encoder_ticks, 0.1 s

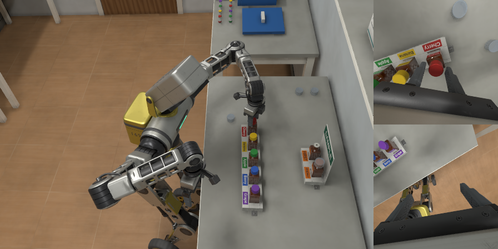R joints 1 122 34 118 -44 101 -138, 281 -290 326, 0 0 -100, 0 -100 0, 110. L joints 89 67 -83 126 -87 95 45, 347 251 115, 0 0 -100, 25 97 0, 46. Torso joints 393. Base. Camera 588 -893 1469, -30 58 -76, 92 37 -8
2059,3439,2440,3385,1542,3196,480,110,3057,2810,1108,3486,1062,3131,2563,46,393,0,0,2048

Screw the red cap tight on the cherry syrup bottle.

2059,3439,2440,3385,1542,3196,480,110,3055,2812,1108,3489,1060,3130,2581,6,393,0,0,2048
